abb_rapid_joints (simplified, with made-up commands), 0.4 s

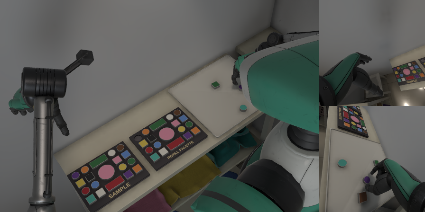R joints 13 83 -40 86 124 -35 -68, 411 -459 42, 0 0 -100, 78 63 0, 21, tips 15 22 125, 15 72 125, 6 43 74, -10 40 66, -21 39 59. L joints 94 61 -56 107 74 -96 40, 499 261 470, 0 0 -100, -100 0 0, 96, tips 15 12 123, 21 -106 124, 4 -106 125, -13 -107 122, -28 -104 102. Torso joints 302. Base. Camera -58 442 1096, 47 -44 -77, -74 -67 -7
T_ROB_R: MoveAbsJ [12.6,82.6,-40.0,85.6,124.5,-34.9,-67.6], v10, fine, tool0;
T_ROB_R: g_MoveTo 21.1;
T_ROB_R: Set_thumb [14.8,21.7,124.6];
T_ROB_R: Set_index [15.4,72.2,125.2];
T_ROB_R: Set_middle [5.9,43.4,74.0];
T_ROB_R: Set_ring [-9.8,39.9,65.9];
T_ROB_R: Set_little [-21.5,39.1,59.2];
T_ROB_L: MoveAbsJ [94.1,60.6,-55.6,106.5,73.8,-95.9,39.7], v10, fine, tool0;
T_ROB_L: g_MoveTo 96.0;
T_ROB_L: Set_thumb [15.1,12.0,123.1];
T_ROB_L: Set_index [21.1,-105.7,124.2];
T_ROB_L: Set_middle [4.0,-106.2,125.3];
T_ROB_L: Set_ring [-12.5,-106.9,121.6];
T_ROB_L: Set_little [-28.1,-104.4,102.2];
Set_torso [302.4];
Set_base [0.0,0.0,0.0];

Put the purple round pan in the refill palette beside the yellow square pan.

T_ROB_R: MoveAbsJ [12.7,82.3,-40.1,85.3,124.0,-34.9,-67.4], v10, fine, tool0;
T_ROB_R: g_MoveTo 20.8;
T_ROB_R: Set_thumb [14.9,22.2,123.8];
T_ROB_R: Set_index [15.3,71.8,125.2];
T_ROB_R: Set_middle [5.8,43.8,73.7];
T_ROB_R: Set_ring [-9.8,39.8,65.8];
T_ROB_R: Set_little [-21.2,39.3,58.5];
Set_base [0.1,0.0,0.0];
